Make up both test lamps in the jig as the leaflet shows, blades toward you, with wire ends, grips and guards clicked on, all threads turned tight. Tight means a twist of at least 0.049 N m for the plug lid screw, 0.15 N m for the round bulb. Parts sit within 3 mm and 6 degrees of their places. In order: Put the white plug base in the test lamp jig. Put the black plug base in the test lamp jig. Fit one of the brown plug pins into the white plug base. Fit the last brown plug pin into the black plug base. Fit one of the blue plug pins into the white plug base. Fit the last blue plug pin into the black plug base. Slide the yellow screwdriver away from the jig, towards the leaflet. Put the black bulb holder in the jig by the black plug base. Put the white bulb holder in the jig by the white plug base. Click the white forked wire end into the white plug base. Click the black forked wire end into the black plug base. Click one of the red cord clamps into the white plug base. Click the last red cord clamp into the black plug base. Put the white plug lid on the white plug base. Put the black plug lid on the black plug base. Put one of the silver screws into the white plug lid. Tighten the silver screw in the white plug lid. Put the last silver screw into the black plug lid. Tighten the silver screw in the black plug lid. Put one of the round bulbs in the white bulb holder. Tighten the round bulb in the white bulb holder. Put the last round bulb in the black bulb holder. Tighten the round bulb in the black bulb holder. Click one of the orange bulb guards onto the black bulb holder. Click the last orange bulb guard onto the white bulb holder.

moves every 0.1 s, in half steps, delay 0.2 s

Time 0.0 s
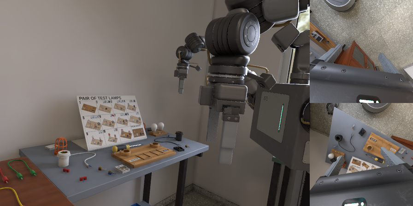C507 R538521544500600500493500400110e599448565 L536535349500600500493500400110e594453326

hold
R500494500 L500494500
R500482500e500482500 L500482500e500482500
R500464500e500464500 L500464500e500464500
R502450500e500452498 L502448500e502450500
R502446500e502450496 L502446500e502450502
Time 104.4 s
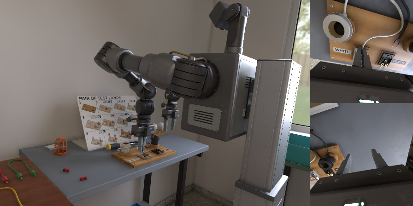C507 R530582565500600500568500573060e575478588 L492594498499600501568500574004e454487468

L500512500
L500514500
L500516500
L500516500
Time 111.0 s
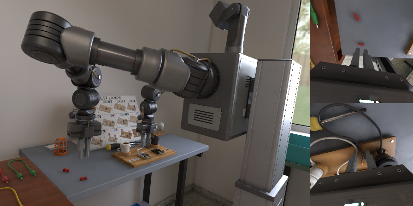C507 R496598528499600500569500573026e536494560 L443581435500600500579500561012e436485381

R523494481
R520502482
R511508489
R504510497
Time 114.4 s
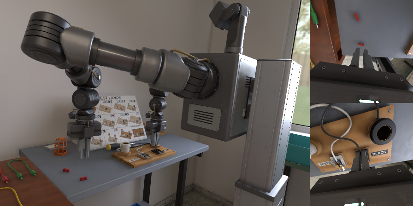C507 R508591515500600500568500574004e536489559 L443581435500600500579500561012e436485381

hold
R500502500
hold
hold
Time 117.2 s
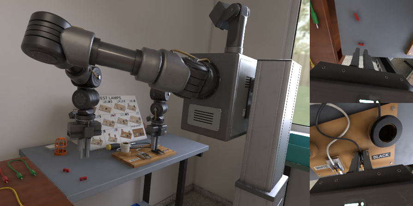C507 R509596516497600502568500573012e536493558 L443581435500600500579500561012e436485381

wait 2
R507476507 L500520500500500500526e497520506
R518452518 L500542500e494538503
R539444543 L502556500e493546511
R558454566498500498500 L500554500e495544509
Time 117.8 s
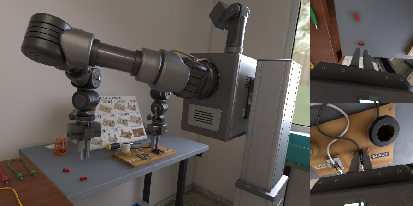C507 R509593516497600502568500573012e536492559 L443584435500600500579500561012e435486381

R572466582 L502544500e497538508
R578474588 L502534500e498530500
R580476589 L502522500e500520504
R576476586498500498500 L500514498e500512502
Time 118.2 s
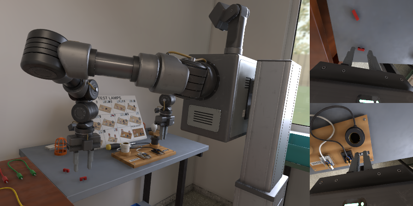C507 R521585530498600501568501573012e548483570 L443594435500600500579500561038e434495383

R576478584 L500508500e500508502
R572476584 L500504500
R566482573500500498500e594482538 L500504500
R553484559
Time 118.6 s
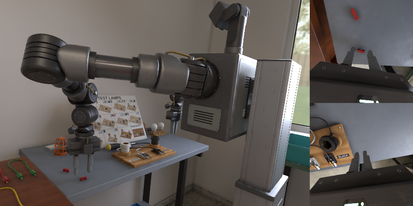C507 R536580547498600500568501573012e568479585 L443597435500600500579500561038e434497383

R537488541500500498500
R523492527
R512496514500500498500 L500500500
hold
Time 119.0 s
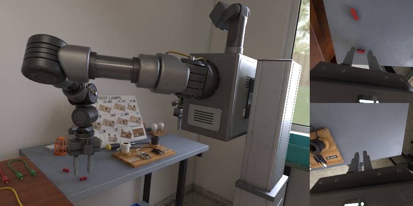C507 R546577558499600500568500573012e587476592 L443597435500600500579500561038e434498383

R500500500
hold
hold
L502510500
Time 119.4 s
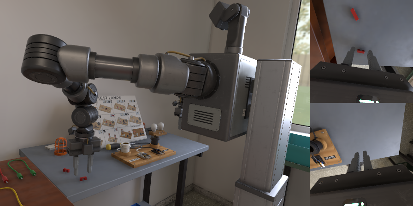C507 R547577559500600500568500573012e588476592 L443597435500600500579500561038e434498383

L502520498
L502522498
L500514498
L500510500
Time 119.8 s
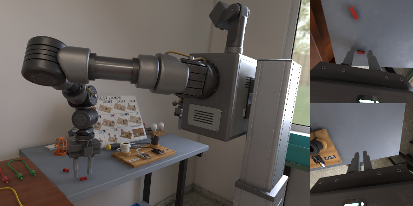C507 R547577559500600500568500573012e588476592 L443600435500600500579500561038e434499383

L500506500
hold
L500500500
hold
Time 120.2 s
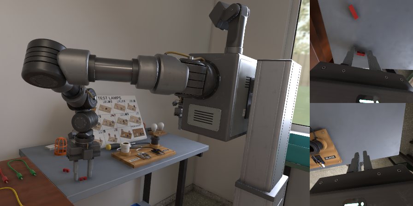C507 R547577559500600500568500573012e588476592 L443601435500600500579500561038e434500384

hold
L500500500498500500462
hold
hold
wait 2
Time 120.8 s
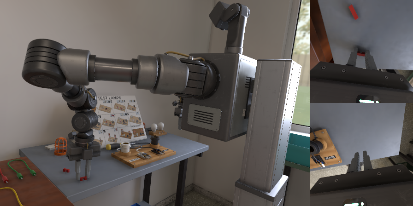C507 R547577559500600500568500573012e588476592 L443602435500600499579500561023e434500384

hold
L504486502
L507464509500498500500
L521448527
L542446552500496500500
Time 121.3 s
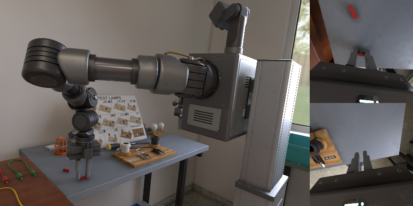C507 R547577559500600500568500573012e588476592 L443600435500600500579500561023e433500384

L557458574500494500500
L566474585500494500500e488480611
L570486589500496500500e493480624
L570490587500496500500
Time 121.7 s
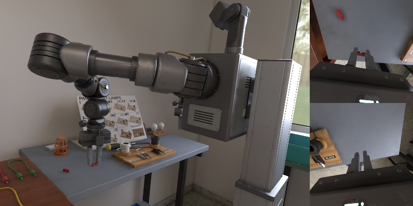C507 R547577559500600500568500573012e587476592 L452590446500600500577500564023e432495393

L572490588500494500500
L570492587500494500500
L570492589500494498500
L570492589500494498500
